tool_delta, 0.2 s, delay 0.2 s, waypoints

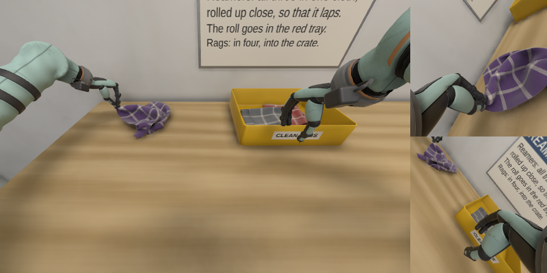R 189 193 255, 0 100 2, -17 -2 99, 40, tips 13 13 104, 18 65 105, 4 66 106. L -316 257 487, 5 99 10, -41 11 -90, 0, tips 9 -33 104, 17 -37 103, 4 -40 105. Base. Head 0 18. Camera 321, 0 64 76, 100 0 0

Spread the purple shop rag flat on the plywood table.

R500501500500500500499t500500500 L507497500500500500501t507472486i499514492m500510494 B500506500 E500500
